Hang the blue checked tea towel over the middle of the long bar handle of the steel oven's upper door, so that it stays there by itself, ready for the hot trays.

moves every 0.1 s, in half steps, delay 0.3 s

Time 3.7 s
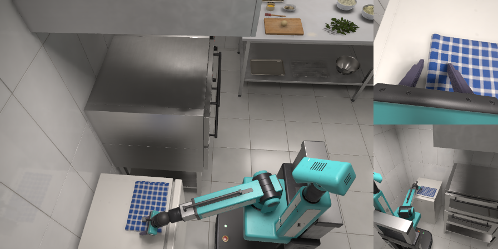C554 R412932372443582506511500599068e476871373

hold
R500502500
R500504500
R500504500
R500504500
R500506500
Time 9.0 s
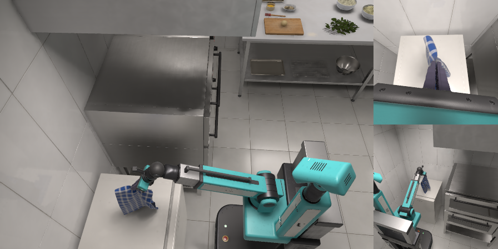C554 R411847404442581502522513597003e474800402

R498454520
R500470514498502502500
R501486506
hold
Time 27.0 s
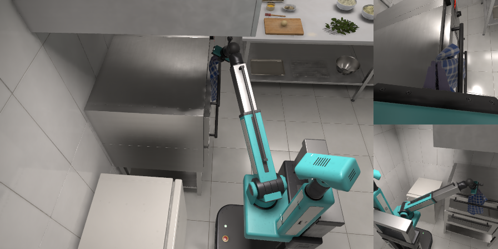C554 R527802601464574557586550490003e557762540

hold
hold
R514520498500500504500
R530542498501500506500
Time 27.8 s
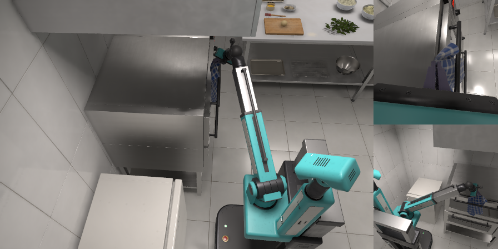C554 R532809601461572557584553490003e563770539

R554552493502502520500
R550550494502502520500
R546552496503502522500
R542554497503500524500
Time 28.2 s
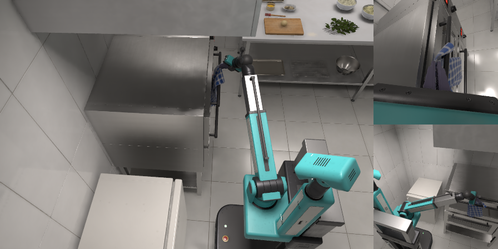C554 R543821600452566559577564491003e579785536

R536560498503500526500
R532562498503502526500
R526562499503502528500
R520562498503502528500
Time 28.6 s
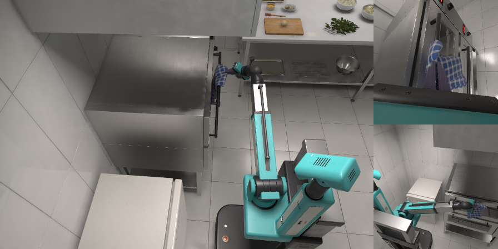C554 R552832599442555560564576492003e592801534

R516564498503500528500
R512566499503500528500
R508568499503500528500
R504568500503502528500
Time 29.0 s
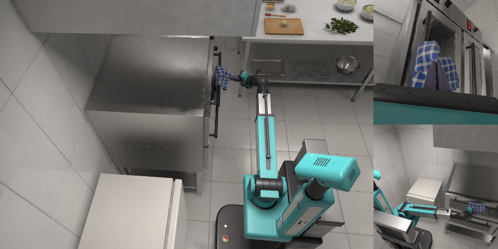C554 R557845599433540562547588494003e602821531

R500568500503502528500
R498566500503500528500
R496560500503500524500
R494554501503500522500
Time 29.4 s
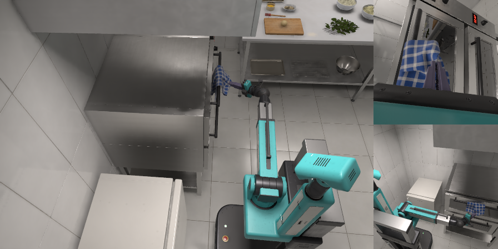C554 R558860599426523564527596496003e606843530

R492546499502500518500
R494538499502500514500
R496522500501500508500
R498508500
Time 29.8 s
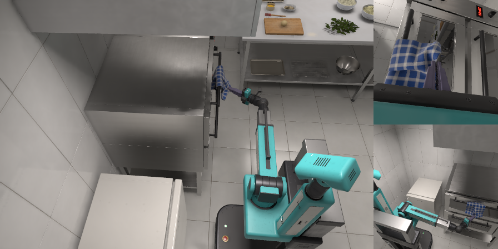C554 R557871599424509564511599499003e607861530

hold
hold
hold
hold
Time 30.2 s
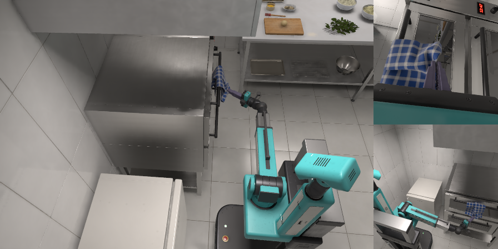C554 R556874599423506564507600499003e607866530

hold
hold
hold
hold
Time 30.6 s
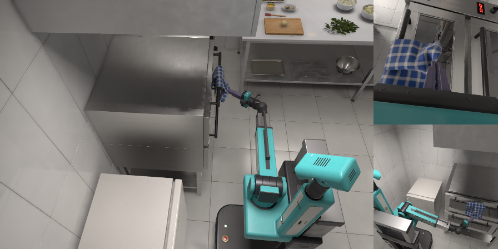C554 R556874599423506564508600499003e607866530

hold
hold
hold
hold
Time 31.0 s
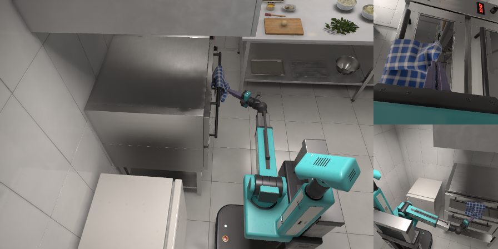C554 R556874599423506564508600499003e607866530

hold
hold
R500500500500500500529
hold
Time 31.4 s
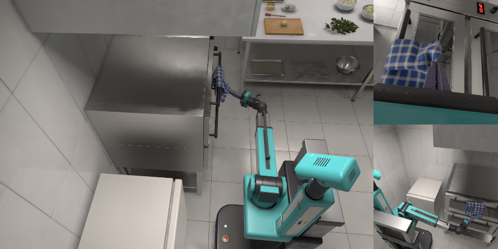C554 R556874599423506564508600499003e607866530

hold
hold
hold
R498500500500500500497
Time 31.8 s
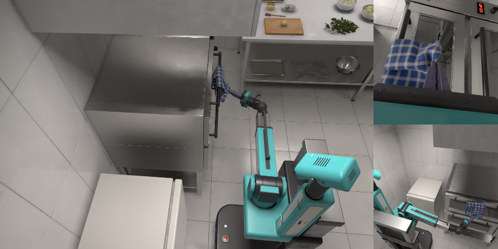C554 R556874599423506564508600499016e607866530

R498500500500500500490
R500500500500500500490
R500500500500500500490
hold
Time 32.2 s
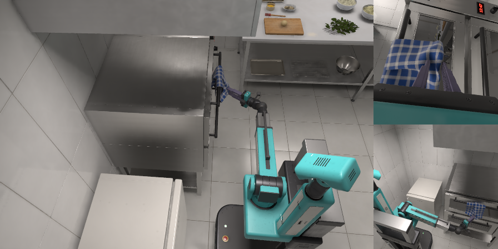C554 R556874599423506564508600499032e607866530

R500500500500500500510
hold
hold
R509502493
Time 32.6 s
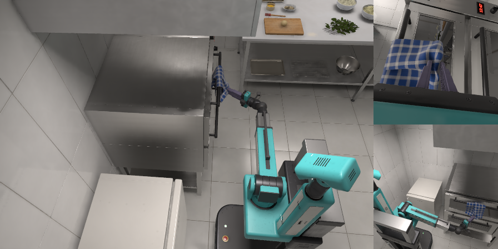C554 R556874599423506564508600499032e607866530

R520506485
R534508478
R543510474500500500540
R554510465500500500540
